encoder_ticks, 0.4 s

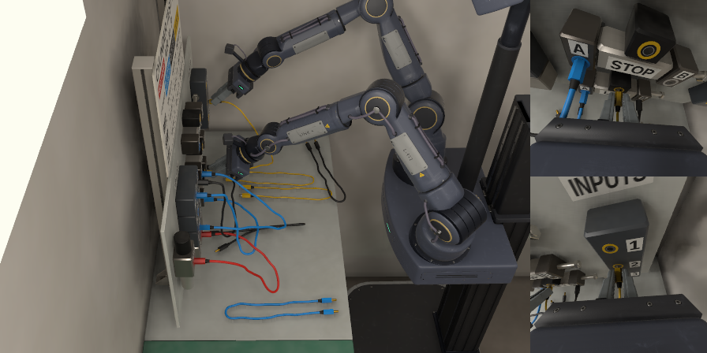R joints 15 29 14 86 -38 21 19, 666 -283 260, 73 6 -68, -1 -99 -11, 13. L joints -50 61 -39 79 9 9 28, 668 -57 184, 73 -16 -67, -1 -98 22, 13. Torso joints 570. Base. Camera 554 1254 1466, -2 -71 -71, -100 2 0
2214,2379,2203,3029,1621,2284,2265,13,1477,2745,1601,2950,2154,2154,2363,13,570,0,0,2048

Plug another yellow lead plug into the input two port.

2225,2403,2224,2997,1599,2295,2276,0,1498,2757,1610,2918,2153,2162,2358,0,570,0,0,2048
